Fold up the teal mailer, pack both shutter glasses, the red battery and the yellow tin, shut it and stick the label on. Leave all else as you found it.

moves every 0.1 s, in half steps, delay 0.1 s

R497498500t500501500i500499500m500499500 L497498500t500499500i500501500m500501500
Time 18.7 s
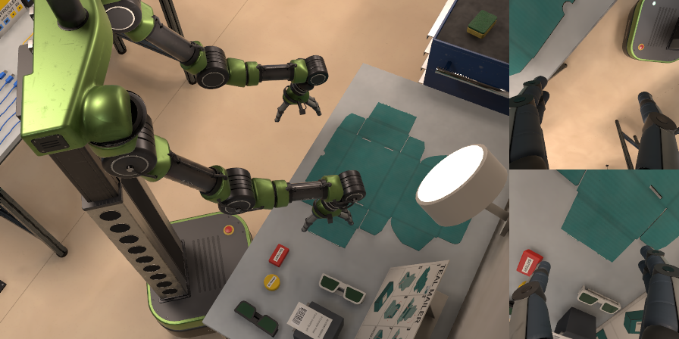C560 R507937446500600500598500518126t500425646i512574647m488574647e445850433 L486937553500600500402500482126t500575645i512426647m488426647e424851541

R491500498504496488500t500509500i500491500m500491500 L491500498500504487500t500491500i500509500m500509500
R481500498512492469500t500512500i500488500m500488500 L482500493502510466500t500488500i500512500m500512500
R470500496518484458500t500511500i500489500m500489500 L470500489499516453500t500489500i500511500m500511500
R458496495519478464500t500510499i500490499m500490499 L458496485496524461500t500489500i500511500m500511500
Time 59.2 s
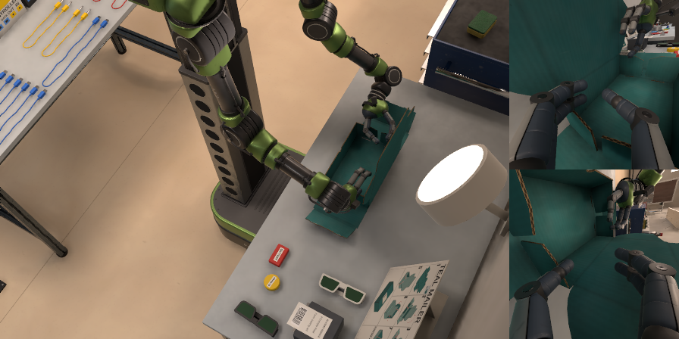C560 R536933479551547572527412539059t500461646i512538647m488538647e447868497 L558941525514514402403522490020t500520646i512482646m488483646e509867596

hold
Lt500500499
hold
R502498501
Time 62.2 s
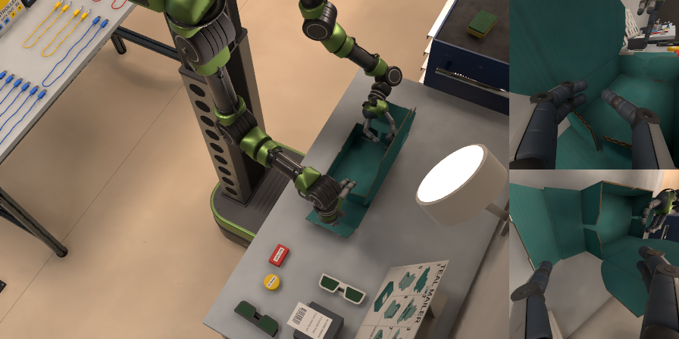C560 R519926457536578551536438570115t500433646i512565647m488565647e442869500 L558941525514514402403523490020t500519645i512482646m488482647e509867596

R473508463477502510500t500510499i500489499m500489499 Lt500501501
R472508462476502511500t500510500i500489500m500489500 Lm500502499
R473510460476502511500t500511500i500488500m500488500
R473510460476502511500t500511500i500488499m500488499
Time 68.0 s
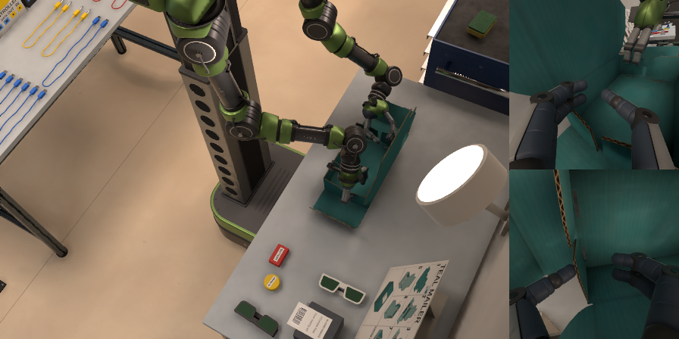C560 R532950479517599499550493587044t500469630i512530631m488531631e449868504 L558941525514514402403523490020t500519645i512482646m488482647e509867596

R488536483496500505500t500499500
R490526487 Lt500501501
hold
R497504498502500501500
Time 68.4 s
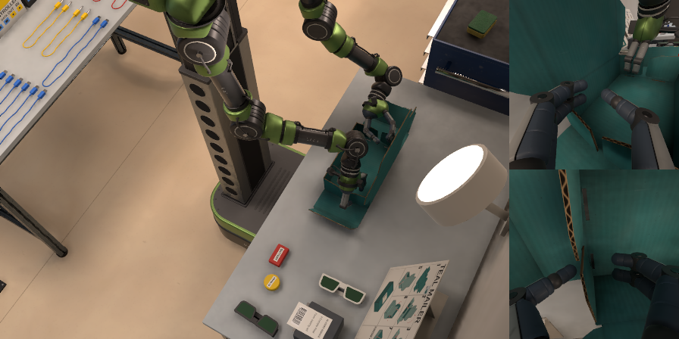C560 R531955477515599497550495587045t500468630i512530631m488531631e451868503 L558941525514514402403523490020t500519646i512482646m488482647e509867596

hold
hold
R494462501501500496500
R490424500501500493500
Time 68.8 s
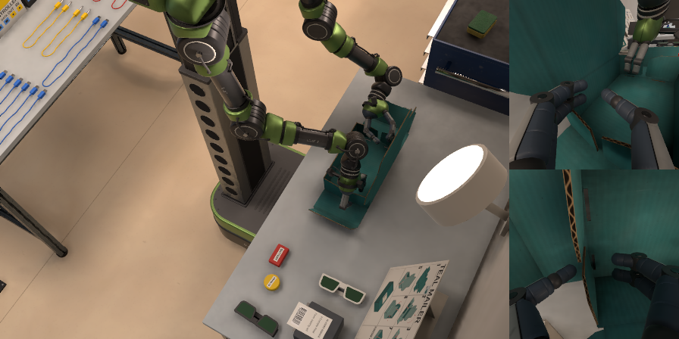C560 R530954477515599498550495587045t500468630i512530631m488531631e451868503 L558941525514514402403523490020t500519646i512482646m488482647e509867596

R481392482504500495500
R474390459508498499500
R463418422519498502500
R454456394526498506500
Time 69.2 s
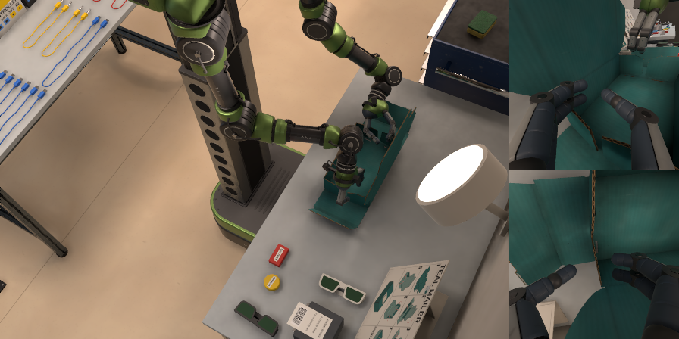C560 R527937471517599502549490587045t500468630i512530631m488531631e442869504 L558941525514514402403523490020t500519646i512482646m488482647e509867596

R451492389525498504500 Lm500502499
R453512401517498504500 Lt500500499
R458526421
R463530437
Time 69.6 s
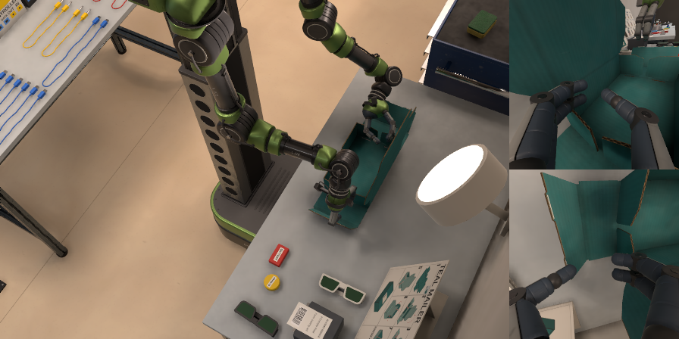C560 R519937454514598515548480585045t500468630i512530631m488531631e443869501 L558941525514514402403523490019t500519645i512482646m488482646e509867596

R476522460 Lt500501500m500501500
hold
R497502495
hold
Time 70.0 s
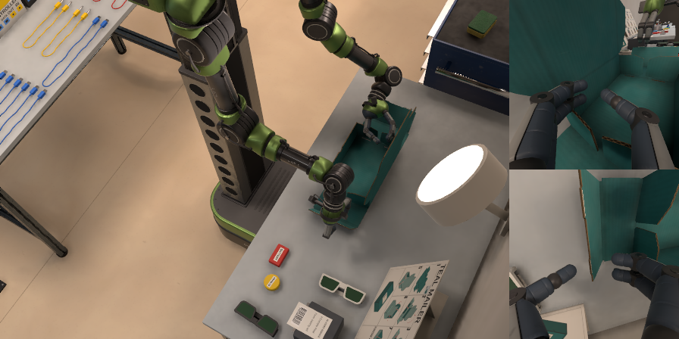C560 R516940449514598515548480585045t500468630i512530631m488531631e443869500 L558941525514514402403523490019t500518645i512482646m488482646e509867596

Lt500502501
hold
R499512502501500498500t500505500i500495500m500495500
R497534500504500498500
R499546502505500497500t500505500i500495500m500495500 Lm500501500
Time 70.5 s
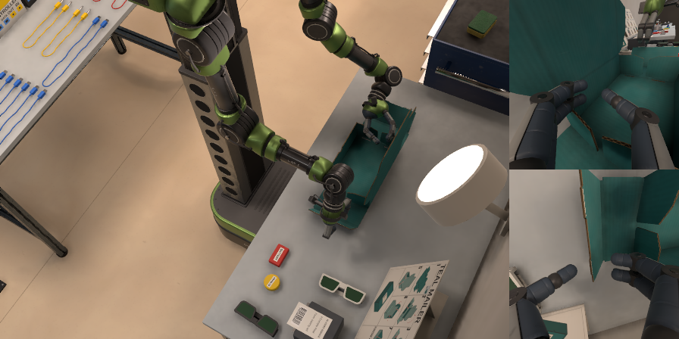C560 R516941449515598515548480585041t500470630i512528631m488528631e443869500 L558941525514514402403523490021t500520646i512482646m488482646e509867596

R502544507t500505500i500495500m500495500
R506536512t500505500i500495500m500495500
R509532515t500505500i500495500m500495500
R509530515t500505500i500495500m500495500
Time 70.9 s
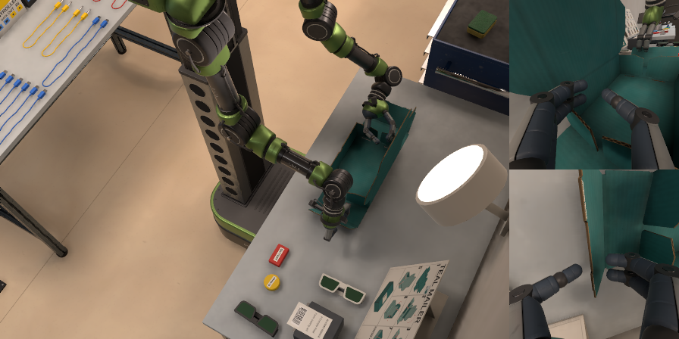C560 R516949451516597517548477585027t500477630i512521631m488522631e445868500 L558941525514514402403523490021t500520646i512482646m488482647e509867596

R509530515t500505500i500495500m500495500 Lt500499500
R508530516t500505500i500495500m500495500
R508530516t500505500i500495500m500495500
R504524514t500505500i500495500m500495500 Lt500501500
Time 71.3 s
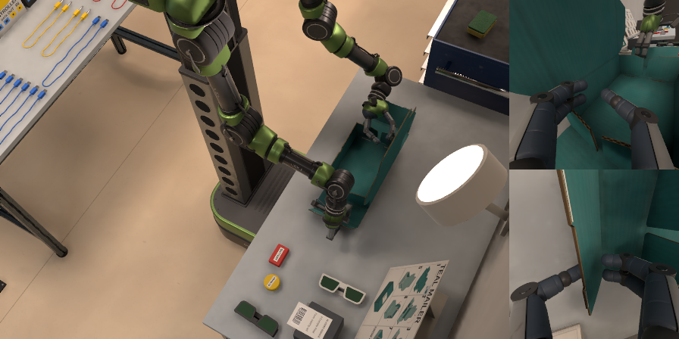C560 R518955453516597517548477585016t500483630i512516631m488516631e447868499 L558941525514514402403523490019t500518646i512482646m488482647e509867596

R504514508t500505500i500495500m500495500
Rt500505500i500495500m500495500
Rt500505500i500494500m500495500
R499498502t500505500i500494500m500495500
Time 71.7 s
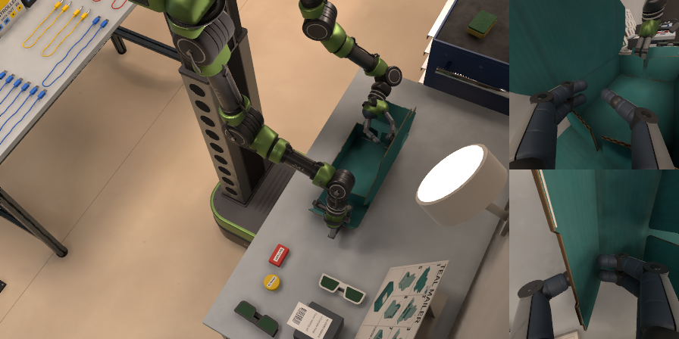C560 R518957454516597517548477585004t500489630i512510631m488510631e447868499 L558941525514514402403523490020t500519646i512482646m488482647e509867596

Rt500505500i500494500m500495500
R499498502t500500499i500499499m500495500
R499498502t500507495i500494496m500496497
Rt500513489i500489492m500491493
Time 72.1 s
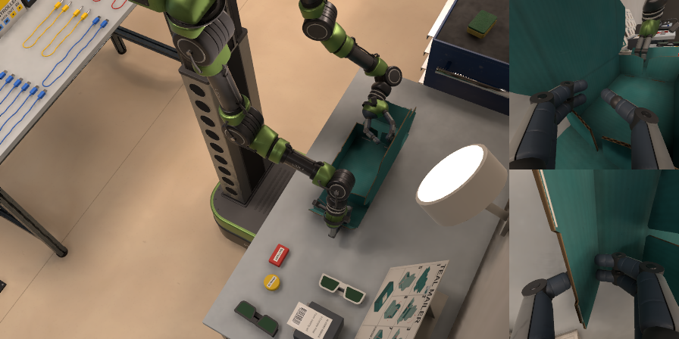C560 R519956454516597517548477585001t500490630i512508632m488508631e447868499 L558941525514514402403523490020t500519646i512482646m488482647e509867596

Rt500518485i500486490m500488490
R498498499t500517487m500487491 Lt500502499
Ri500485491
R498496496t500514490
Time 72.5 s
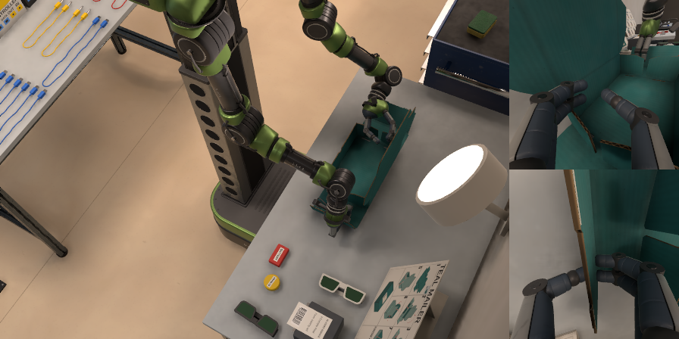C560 R519956455516597517548477585000t500493628i512508631m488508630e447868499 L558941525514514402403523490020t500519645i512482646m488482647e509867596

Lt500501500
Lt500499500i500502500m500502500
Lt500496499i500504499m500505499
R498498499 Lt500492498i500507498m500507498
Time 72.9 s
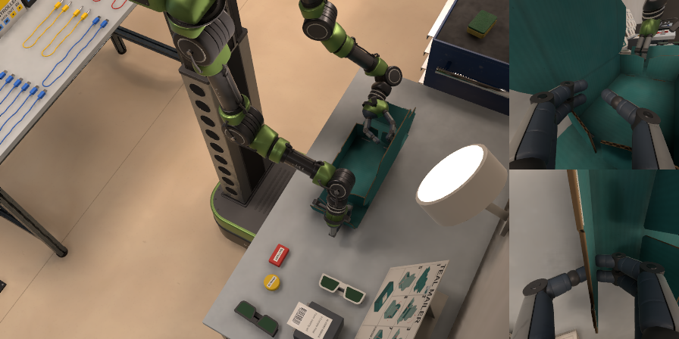C560 R519956455516597517548477585000t500493628i512508631m488508630e447868499 L558941525514514402403523490019t500519645i512483646m488482647e509867596

Lt500494498i500505498
R502492501491500505500 Lt500498500i500501500m500503499
R505484509477502513500 Lt500502501i500498501m500501500
R509476517465502518500 Lt500503501i500497501m500499500
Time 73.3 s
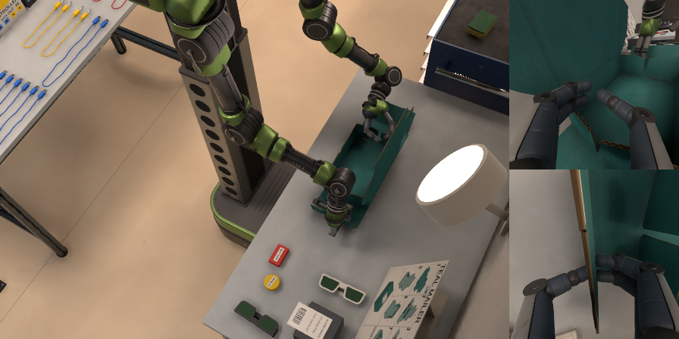C560 R519955455513598513549482585000t500494628i512508631m488508630e447868499 L558941525514514402403523490010t500513643i512487645m488486646e509867596

R513474523458502523500 L493506502t500503501m500498500
R514470527458502523500 Lt500503501i500497500
R518466529465502521500 Lt500503501
R519460533469502516500t500513492m500487491 Lt500503501m500500501
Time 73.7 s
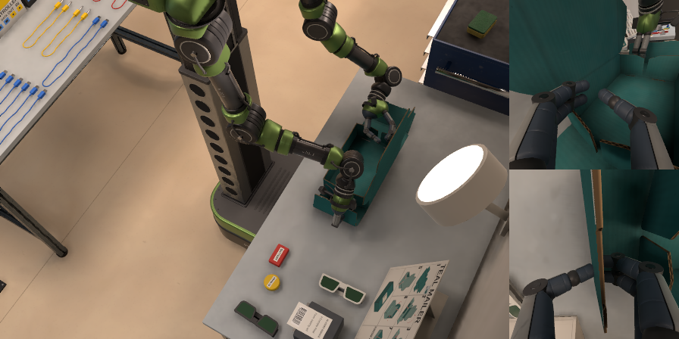C560 R521950459500599490551509586000t500494627i512507630m488508630e451868501 L558941525514514402403523490015t500515644i512484646m488483646e509867596

R520458536473502514500 Li500499501
R522458540476502514500
R523464544479502514500 Lm500501500
R528470548479502514500
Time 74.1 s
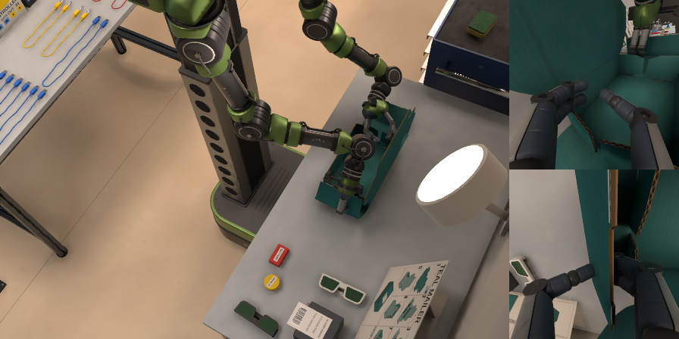C560 R524943464492596475550526583000t500494627i512507631m488508630e457867503 L558941525514514402403523490017t500517645i512483647m488482647e509867596

R528474551480502512500
R528480551481502511500m500486490
R527488550487500507500
R527494547491498505500
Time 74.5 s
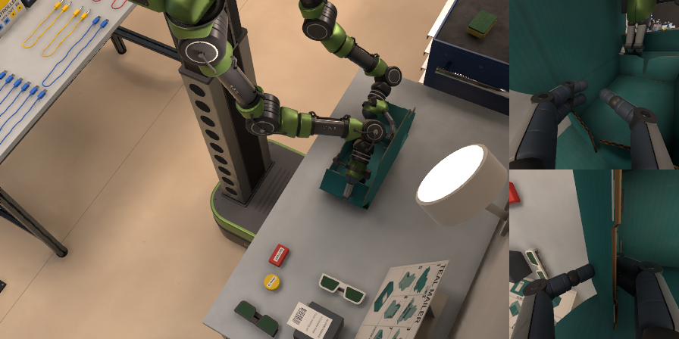C560 R529939472485592464548539578000t500493627i512507631m488508630e465864505 L558941525514514402403523490017t500517645i512483647m488482647e509867596

R525498546495496503500
R514500527t500512493m500485489
R495504493503502500500
R481506467
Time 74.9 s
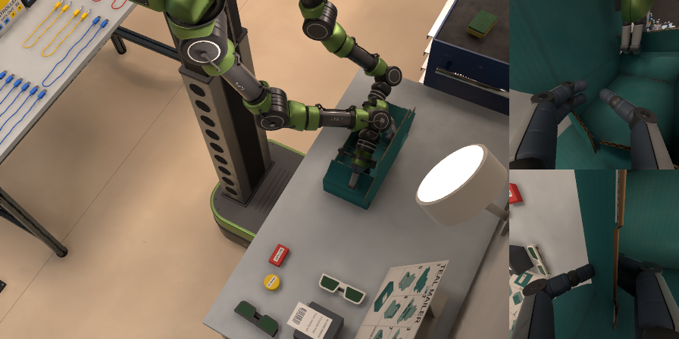C560 R532938477484590461546542578000t500494627i512507631m488508630e469863507 L558941525514514402403523490018t500517645i512483647m488482647e509867596

R475510457507504498500
R476514460507502495500
R479514465507500495500
R483512473505500497500
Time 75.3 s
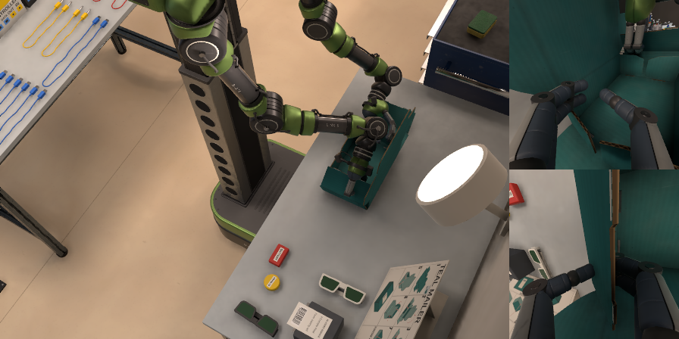C560 R528939470485592464548539578000t500494627i512507631m488508630e464865505 L558941525514514402403523490018t500517645i512483647m488482647e509867596

R490508484
hold
hold
Rt500511494i500486490m500485489
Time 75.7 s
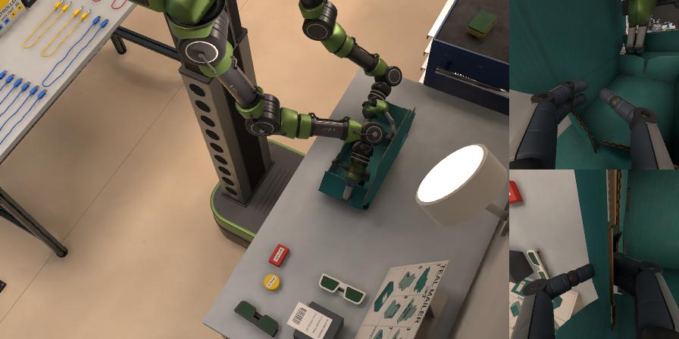C560 R527940468485593465548538579000t500494627i512507631m488508630e463865504 L558941525514514402403523490018t500517645i512483647m488482647e509867596

hold
Rt500509496i500489493m500488492
Rt500503499i500496498m500496498
R498500499t500499500i500501500m500501500
R497500498t500498500i500502500m500502500
Rt500497499i500503499m500503499
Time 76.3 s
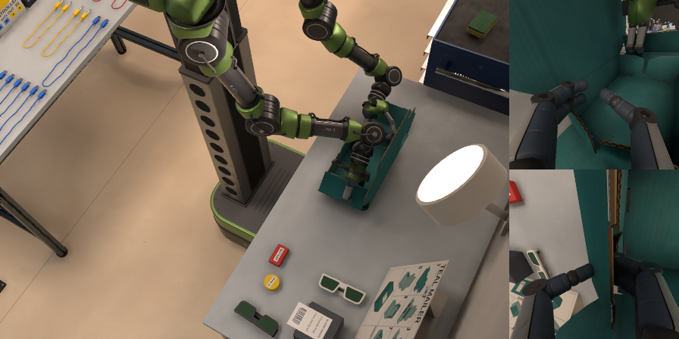C560 R527940468485593465548538579000t500492628i512508632m488509631e463865504 L558941525514514402403523490018t500517645i512483647m488482647e509867596

R495500496t500496499i500504499m500504499
Rt500486501i500513500m500512500
R495500496t500478502i500518500m500518501
R497494498501500498500i500518500m500517501
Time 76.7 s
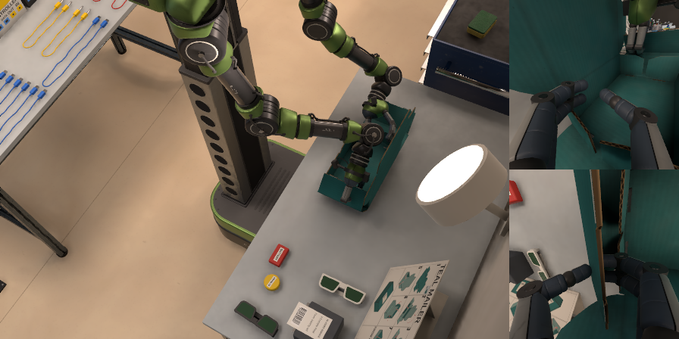C560 R526940468485593465548537579016t500483628i512516631m488516630e462865504 L558941525514514402403523490018t500517645i512483647m488482647e509867596

R502462507509500495500m500511500
R507430513519500489500
R505424509528498484500
R497442498532498482500t500500501
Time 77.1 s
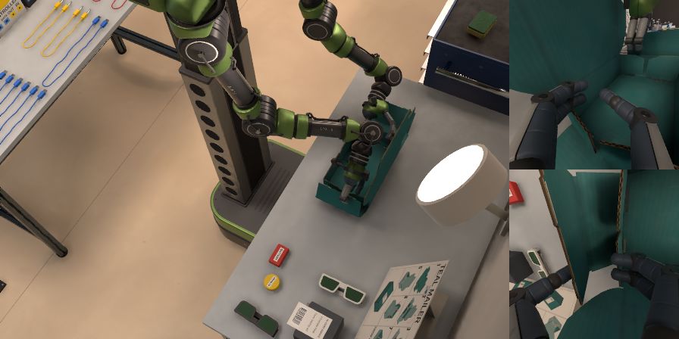C560 R527934469489595471550530581045t500468629i512530631m488530631e457867504 L558941525514514402403523490018t500517645i512483647m488482647e509867596

R488466483536498480500
R483482473536498480500t500501500
R481490469537498479500
R479492468536498477500
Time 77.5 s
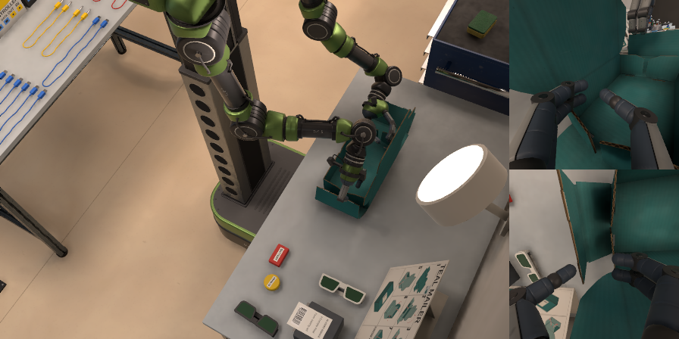C560 R525928467500600492551507586045t500468630i512531631m488531631e449868502 L558941525514514402403523490018t500517645i512483647m488482647e509867596

R481494467536498477500
R479494468536498477500
R482494468537498479500
R482494471535498479500
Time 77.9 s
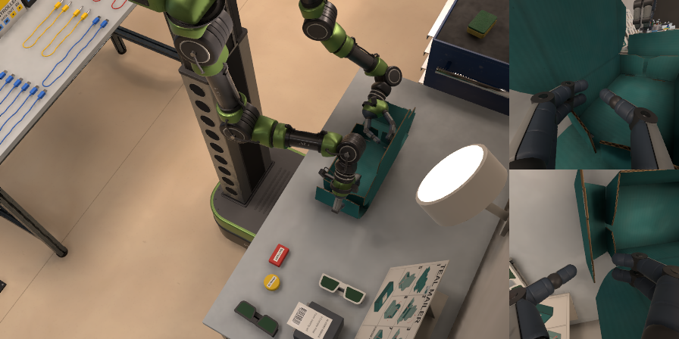C560 R523927462514598514549481585045t500469629i512531631m488531631e443869502 L558941525514514402403523490018t500517645i512483647m488482647e509867596

R486496479525498484500
hold
hold
R500500500
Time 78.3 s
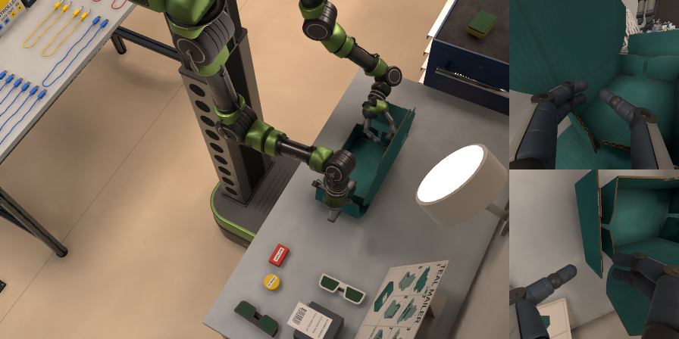C560 R521926459522594527546466582045t500469629i512531631m488531631e442869501 L558941525514514402403523490018t500517645i512483647m488482647e509867596

hold
hold
hold
R473520479502500488500
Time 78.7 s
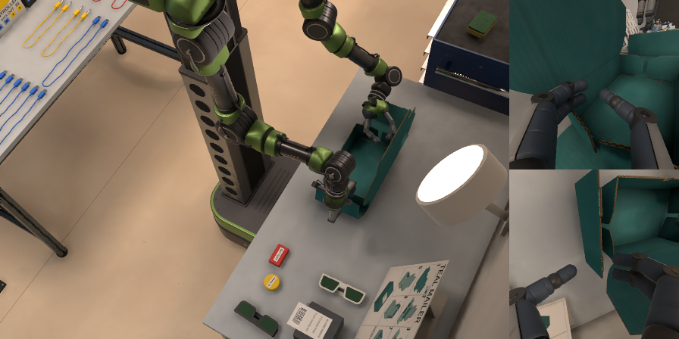C560 R521926459522594527546466582045t500469629i512531631m488531631e442869501 L558941525514514402403523490018t500517645i512483647m488482647e509867596

R450542460505498478500
R442570457508498473500
R458586469510498478500
R479596488514498483500
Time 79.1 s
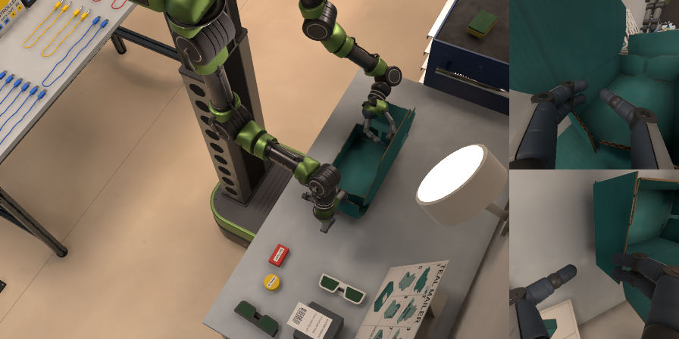C560 R513936453533589532540457581045t500469629i512531631m488531631e437869504 L558941525514514402403523490018t500517645i512483647m488482647e509867596

R495594503517498485500
R510570523524496483500
R520540539532494479500
R527516552539492477500
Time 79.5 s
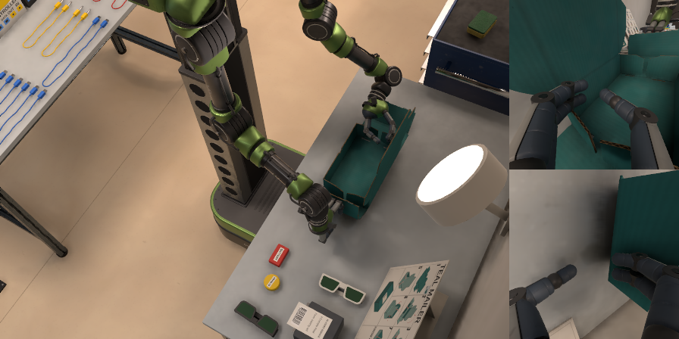C560 R514949455540580544533442575045t500469629i512531631m488531631e439869502 L558941525514514402403523490018t500517645i512483647m488482647e509867596

R529506557540492476500
R529502557535494479500
R526498554528496484500
R526492554517498491500
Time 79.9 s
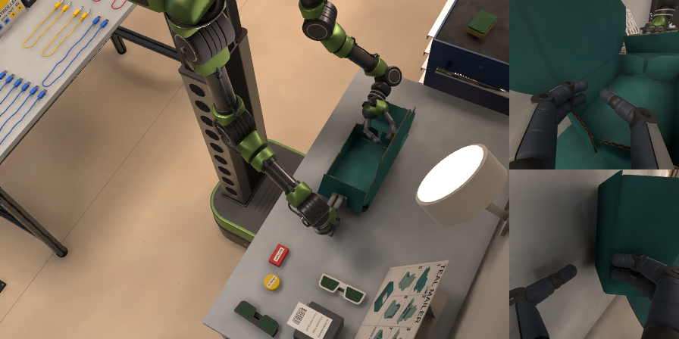C560 R520948464548563561521424562045t500469629i512530628m488531630e441869499 L558941525514514402403524490018t500517645i512483647m488482647e509867596

R525488556
R527478550493500505500i500500502
R525472548480504512500
R527474547468506518500
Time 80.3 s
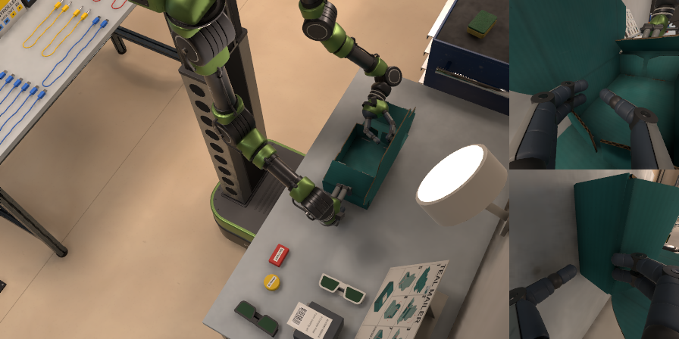C560 R524946473547564561523425562044t500469629i512530630m488531631e439869502 L558941525514514402403523490018t500517645i512483647m488482647e509867596

R525480546461508520500
R525490543457508522500i500505503
R524498540456508523500i500507505
R522502527456508523500i500505503
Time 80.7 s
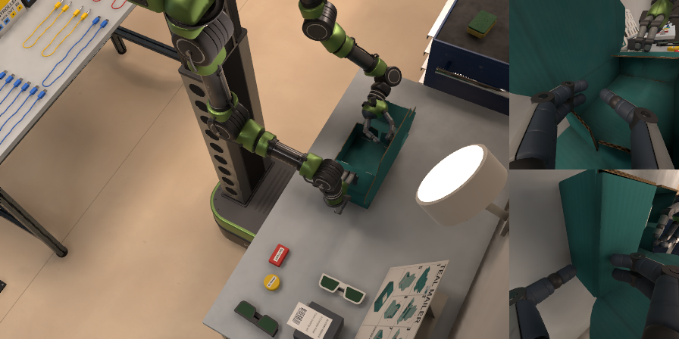C560 R528943479539582542534445576045t500469629i512530631m488531631e436869505 L558941525514514402403524490018t500517645i512483647m488481647e509867596

R520504516457508525500i500504502
R516506505457508525500i500502501
R516508500458508523500
R511518499458508523500
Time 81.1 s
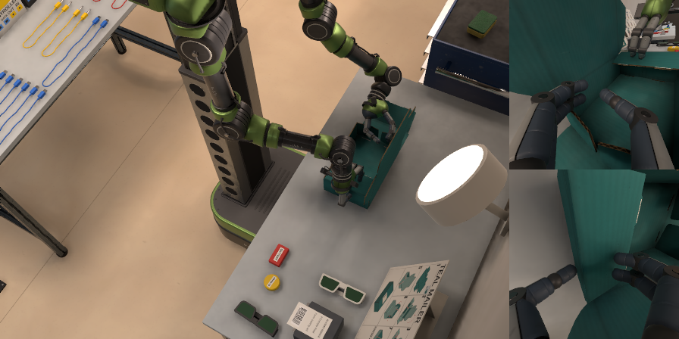C560 R531945480528594518544471585046t500469629i512533632m488531631e441869504 L558941525514514402403524490018t500517645i512483647m488481647e509867596

R508530496460508522500i500499499
R499542492467506519500i500498499
R493548487476504514500
R490542484491502508500i500498500
